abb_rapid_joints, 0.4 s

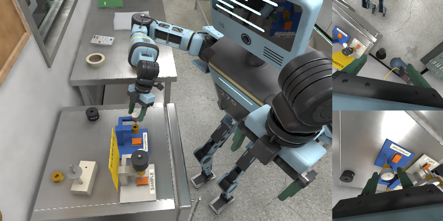R joints 128 57 -99 128 -102 75 -119, 472 -216 133, 37 9 -93, -22 98 1, 52. L joints 3 147 48 77 -41 107 -150, 450 290 461, 0 0 -100, 0 100 0, 110. Torso joints 413. Base. Camera 722 354 851, -39 -54 -75, -83 55 3
T_ROB_R: MoveAbsJ [128.4,57.0,-98.5,127.9,-102.4,75.3,-119.4], vmax, fine, tool0;
T_ROB_R: g_MoveTo 52.3;
T_ROB_L: MoveAbsJ [3.2,146.6,48.2,76.5,-40.9,107.2,-150.0], vmax, fine, tool0;
T_ROB_L: g_MoveTo 110.0;
Set_torso [413.5];
Set_base [0.0,0.0,0.0];

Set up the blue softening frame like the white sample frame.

T_ROB_R: MoveAbsJ [130.5,56.4,-96.4,126.5,-98.7,77.4,-120.9], vmax, fine, tool0;
